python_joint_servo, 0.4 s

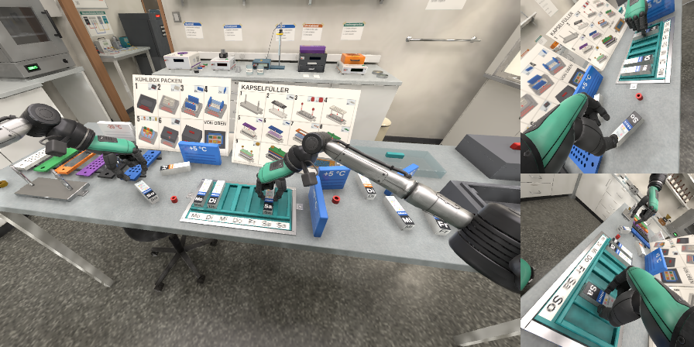R joints 68 30 -67 86 87 -65 -39, 509 -3 914, 3 0 -100, 9 100 0, 10, tips 16 30 124, 15 66 125, 7 45 63, -10 43 56, -22 41 51. L joints 82 72 -79 77 116 -64 -54, 533 407 971, -1 -1 -100, -64 77 0, 17, tips 15 -24 124, 15 -69 125, 7 -43 74, -10 -40 66, -22 -39 59. Torso joints 279. Base. Head 3 36. Camera 126 5 1342, 75 4 -66, 5 -100 0
right.servo_j([1.181, 0.519, -1.171, 1.499, 1.519, -1.137, -0.680])
right.gripper.move(0.010)
right.move_thumb(0.016, 0.030, 0.124)
right.move_index(0.015, 0.066, 0.125)
right.move_middle(0.007, 0.045, 0.063)
right.move_ring(-0.010, 0.043, 0.056)
right.move_little(-0.022, 0.041, 0.051)
left.servo_j([1.431, 1.264, -1.371, 1.336, 2.023, -1.120, -0.936])
left.gripper.move(0.017)
left.move_thumb(0.015, -0.024, 0.124)
left.move_index(0.015, -0.069, 0.125)
left.move_middle(0.007, -0.043, 0.074)
left.move_ring(-0.010, -0.040, 0.066)
left.move_little(-0.022, -0.039, 0.059)
torso.move(0.279)
base.move(0.000, 0.000, 0.000)
head.move(0.051, 0.627)

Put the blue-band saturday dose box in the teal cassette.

right.servo_j([1.180, 0.513, -1.171, 1.487, 1.524, -1.140, -0.684])
right.gripper.move(0.012)
right.move_thumb(0.016, 0.028, 0.124)
right.move_index(0.015, 0.067, 0.125)
right.move_ring(-0.010, 0.044, 0.055)
right.move_little(-0.021, 0.041, 0.051)
left.servo_j([1.431, 1.263, -1.371, 1.335, 2.023, -1.120, -0.936])
left.gripper.move(0.018)
left.move_middle(0.007, -0.044, 0.074)
left.move_ring(-0.010, -0.041, 0.066)
left.move_little(-0.021, -0.039, 0.059)
